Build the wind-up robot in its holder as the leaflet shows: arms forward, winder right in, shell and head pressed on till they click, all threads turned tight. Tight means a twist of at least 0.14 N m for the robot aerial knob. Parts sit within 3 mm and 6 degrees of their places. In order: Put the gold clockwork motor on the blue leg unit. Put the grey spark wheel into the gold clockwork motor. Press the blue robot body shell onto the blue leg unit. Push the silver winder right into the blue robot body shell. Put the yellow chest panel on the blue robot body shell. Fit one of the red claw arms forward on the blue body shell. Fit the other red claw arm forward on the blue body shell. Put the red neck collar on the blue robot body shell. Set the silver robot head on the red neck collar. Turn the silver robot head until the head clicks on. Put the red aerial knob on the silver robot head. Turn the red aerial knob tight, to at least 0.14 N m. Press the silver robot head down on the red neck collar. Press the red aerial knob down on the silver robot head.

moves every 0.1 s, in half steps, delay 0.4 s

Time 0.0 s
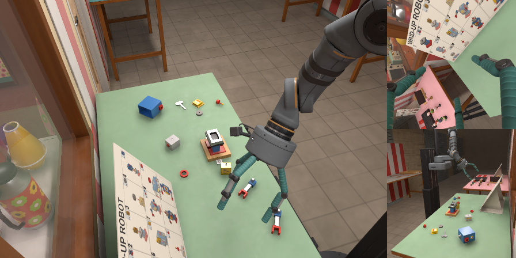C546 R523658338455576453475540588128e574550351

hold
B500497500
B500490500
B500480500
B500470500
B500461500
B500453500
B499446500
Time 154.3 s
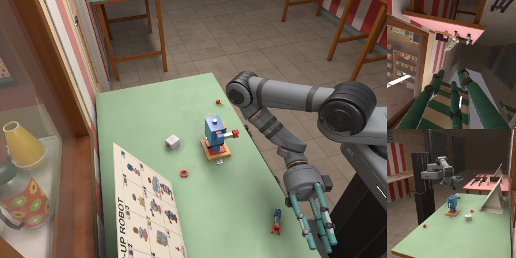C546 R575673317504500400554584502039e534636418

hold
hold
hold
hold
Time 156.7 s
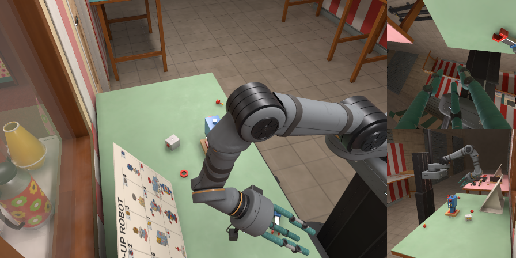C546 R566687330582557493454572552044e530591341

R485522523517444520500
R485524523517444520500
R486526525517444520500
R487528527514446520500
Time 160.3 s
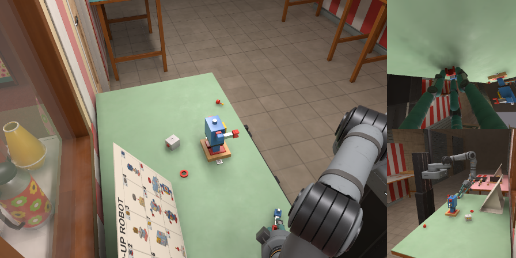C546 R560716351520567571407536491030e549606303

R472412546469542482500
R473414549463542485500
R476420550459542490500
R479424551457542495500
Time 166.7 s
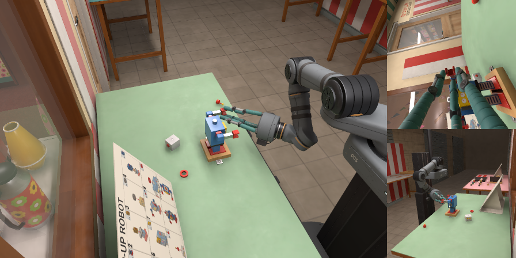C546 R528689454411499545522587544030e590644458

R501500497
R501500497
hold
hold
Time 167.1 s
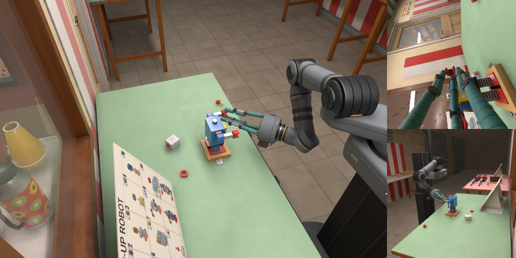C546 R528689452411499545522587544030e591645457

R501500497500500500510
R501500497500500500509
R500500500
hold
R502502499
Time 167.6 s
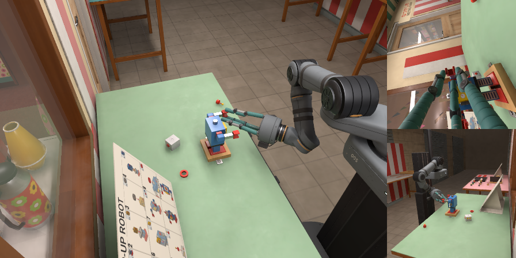C546 R528689452411499546521587544030e591646457

R512502494
R525502487
R539504480501500497500e581530510
R540504477
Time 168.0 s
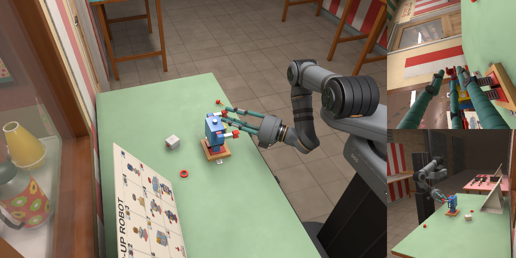C546 R529689452411498546521587544039e592646457

R525500487
hold
hold
hold
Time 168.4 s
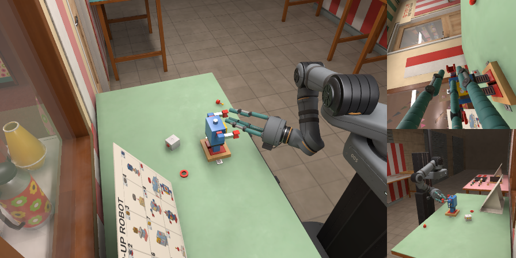C546 R535689449411499546522587544039e606652459

R503498501
R501488502e501488502
R500472500e499472503
R499458498e501458502
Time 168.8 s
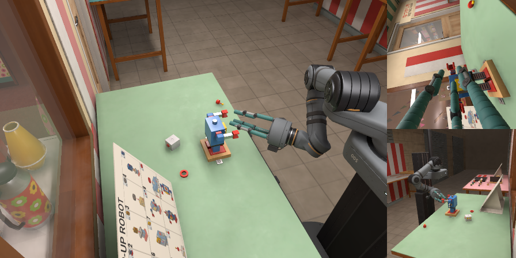C546 R536689448411499546522587545039e608653459

R500452500e501452502
R500454500e501454502
R500458500e501458502
R500462500e500462500
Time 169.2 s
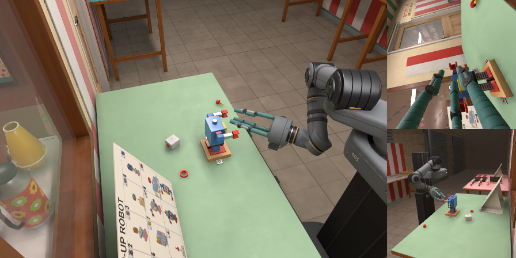C546 R537685448411499546522587545039e609647460

R500462500e500462500
R500468500e499466498
R500484500e498478496
hold
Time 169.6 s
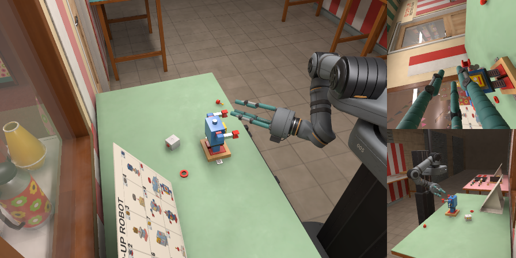C546 R537675448411499546522587545039e609638460

hold
hold
hold
hold
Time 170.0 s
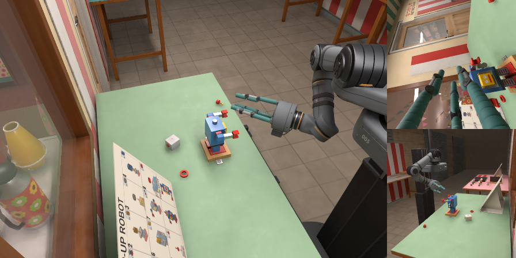C546 R537670448411499546522587545039e609633459

B500497500
B500490500
B499481500
B499472500
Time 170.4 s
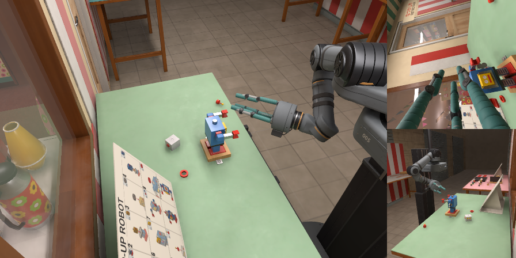C546 R537670448411499546522587545039e609633459

B500464500
B500456500
B500450499
B500445499
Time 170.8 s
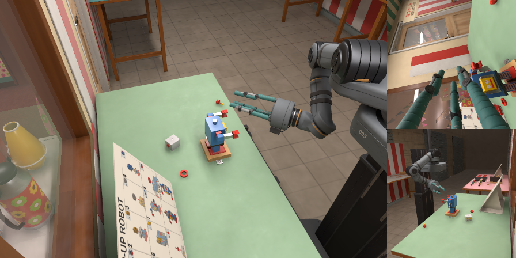C546 R535670455411499546522587545039e607633466

B500440500
B500436500
B500433500
B500431500
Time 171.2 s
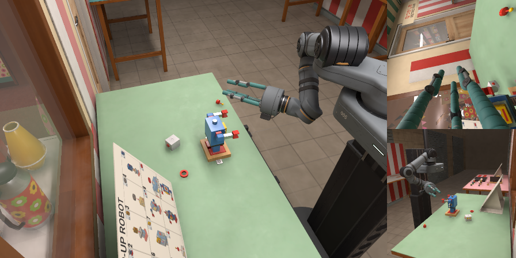C546 R529670475411499546522587545039e601633487

B499430500
B499431500
B500432500
B500435499
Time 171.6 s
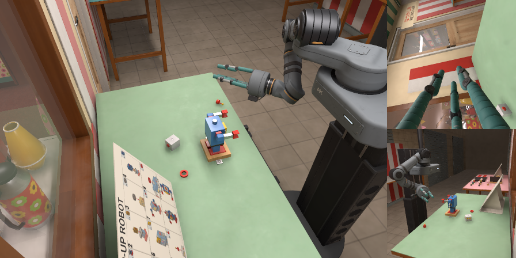C546 R521670503411499546522587545039e593633515

B500438499
B500443500
B500449500
B500455500
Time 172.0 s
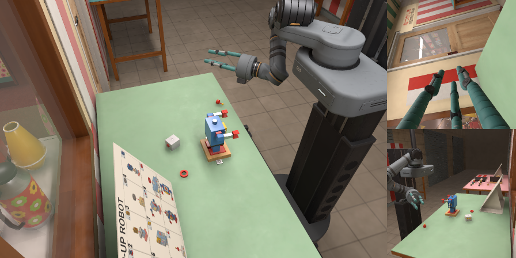C546 R513670532411499546522587545039e585633544

B500462500
B500469500
B500478500
B500486500
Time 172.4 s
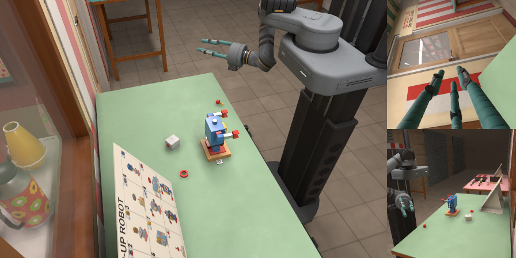C546 R506670555411499546522587545039e579633566

hold
hold
hold
R498494470507494496510 B500499500
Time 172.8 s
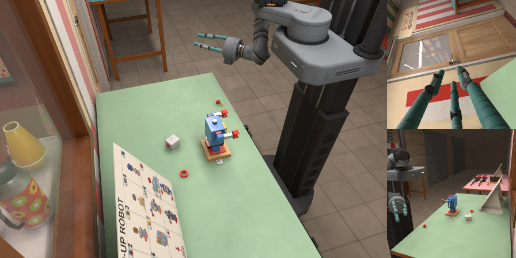C546 R504670564411499546522587545039e576633575

R496488439516486492500
R497484419529474494500
R495484406538462499500
R494486413538454503500
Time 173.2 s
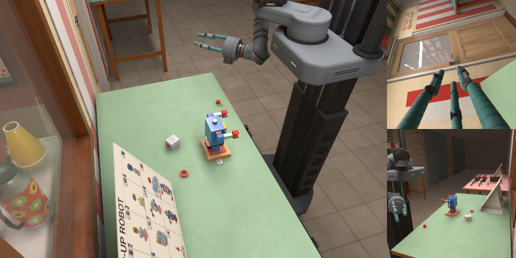C546 R504670564411499545522586545039e576633576

R495490428536450504500
R494494440533446503500
R495494446532444502500
R495494451531446500500
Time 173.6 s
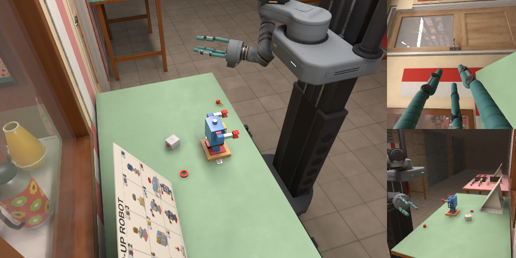C546 R502666544403492521510571570049e584639577

R496496453529446499500
R495498455530446498500
R493498456530448498500
R493496456531450495500
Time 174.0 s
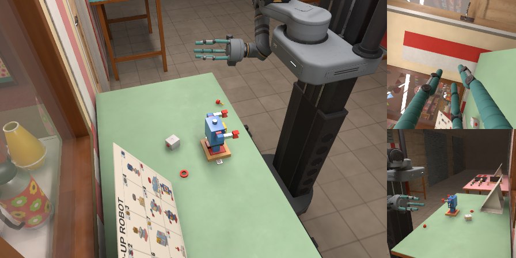C546 R501665533402490484481554582049e577631584

R496498457532450493500
R496498457532450493500
R494498458532452493500
R494498458535452494500
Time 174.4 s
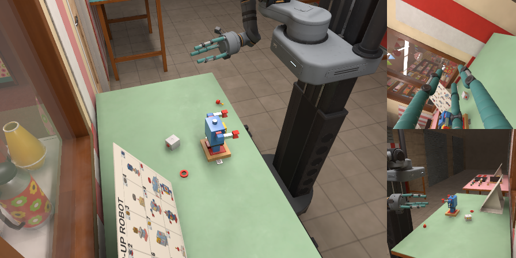C546 R500664523416500446449536578049e559612588

R493498456537454493500
R495498455538454494500
R494496454538456494500
R494498454539456493500
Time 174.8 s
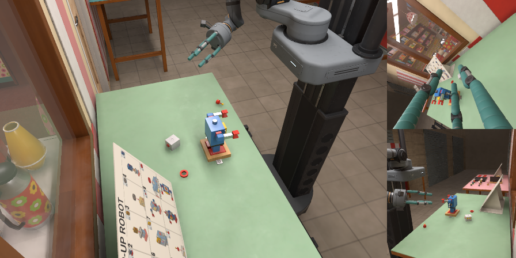C546 R499664513447525419421520558049e535586578

R495498451542456494500
R494498449542458499500
R496498448543460501500
R496498448544460502500
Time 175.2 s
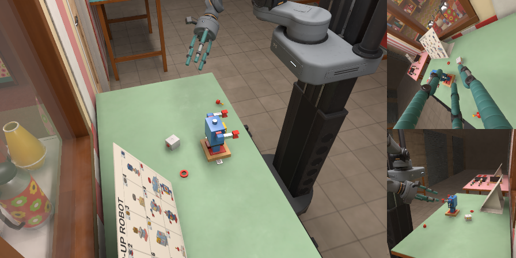C546 R498663503477552418406511533049e521566557

R494498445545460504500
R495500442545460509500
R496500439544460511500
R495500437543460514500
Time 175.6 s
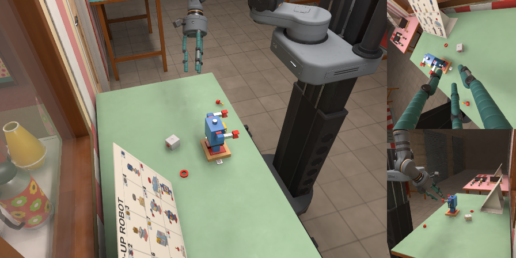C546 R497663494498574433401506509049e515554537

R496500435542460517500
R497500432539458519500
R495502428535456520500
R495504424531454522500
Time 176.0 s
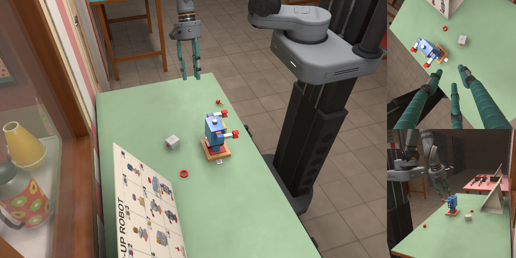C546 R495663479509594467403500476049e516541500

R495504420526452520500
R495506420522454518500
R494510422519454515500
R495516424518456513500
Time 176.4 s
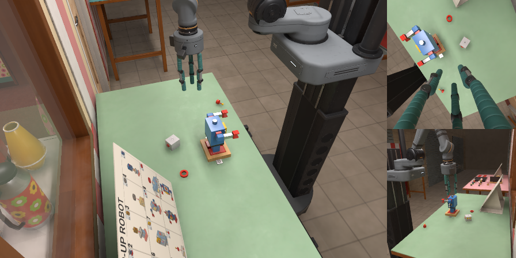C546 R494663464500600495417497445049e522537474

R494522427517458512500
R495530428517458512500
R494536431520458512500
R495546433521456514500e500548412
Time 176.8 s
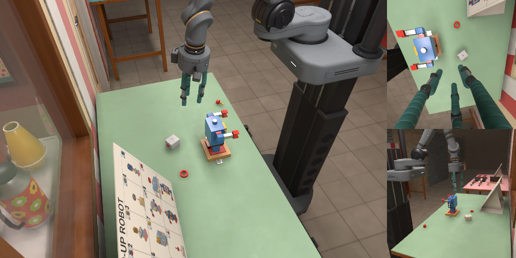C546 R493665446487599507441498419049e526539453

R493556434522456516500
R492568435523456522500
R491578430523454528500
R491588429524454530500
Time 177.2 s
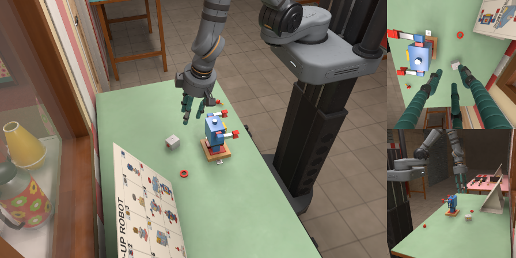C546 R492674430475596515471507405049e526548433

R487594435522458529500
R483592453514468524500
R481582472508480516500
R482562491
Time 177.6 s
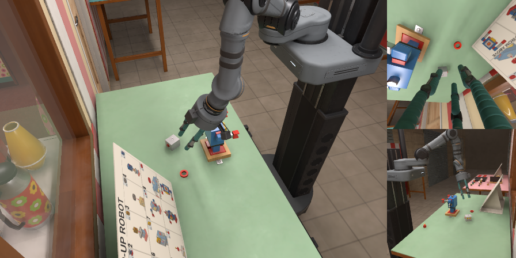C546 R490691415453586519501523403049e531569410

R485542501
R489520505
R496506505500500500500
hold
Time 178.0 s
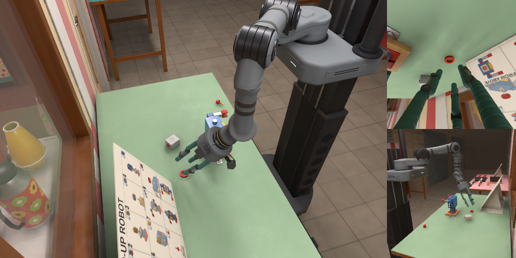C546 R487707407441578518514531406049e535588401

hold
R497504504500512500500
R497506504498524501500
R498508501498528501500
R498510501500526500500
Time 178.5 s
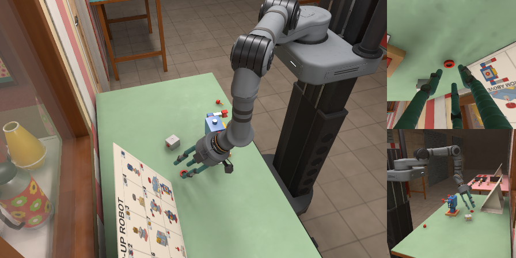C546 R486711407440578517514531406049e534594401

R496516505500516500500
R492522506
R491520505
R495514503
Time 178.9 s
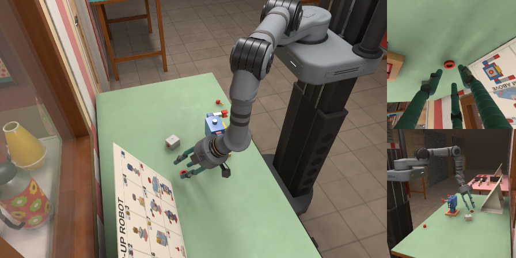C546 R485712408443578527498531405049e533597399

hold
R500504500500500500500
hold
R499504498500500500490
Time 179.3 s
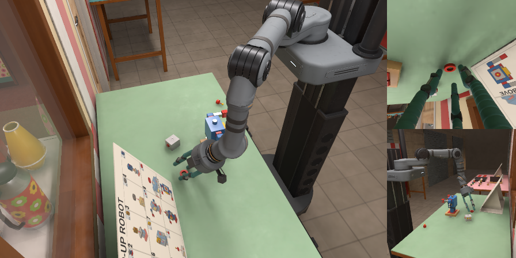C546 R484716409445578529493531405049e532601400

R499504498500500500490
R497504499500500500490
R496504497498500501460
R498502501500500500490
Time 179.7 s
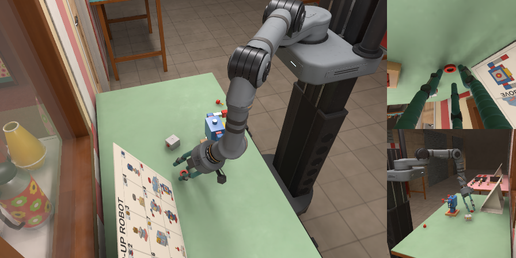C546 R484716409445578530493531405049e532602400

R500502500500500500490
R500502500500500500490
hold
hold
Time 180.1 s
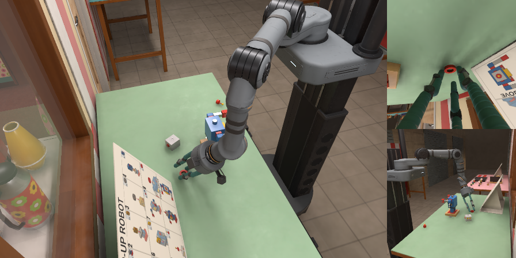C546 R484717409445578530493531405038e532602400

hold
hold
hold
R500480500
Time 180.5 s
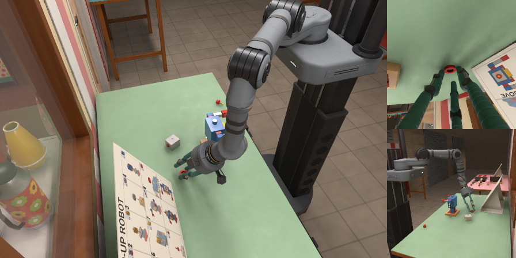C546 R484717409445578530493531405037e532602400

R501458502500502500500
R505430504500508500500
R509410509500516500500
R510392511500524500500
R512384514502530499500
R515380517502536499500
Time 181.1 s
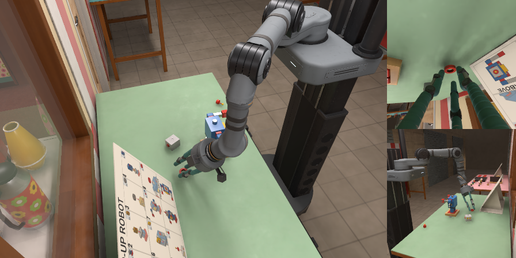C546 R484711409445578530492531405037e532593400

R518378518502538499500
R526380525502540499500
R535386534504540498500
R551408552504540498500
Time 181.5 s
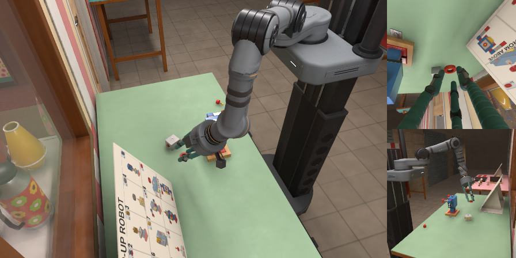C546 R486687412451579538475530408037e535572404

R569436570502538499500
R581474584502536499500
R584510585504534498500
R569548570504528498500
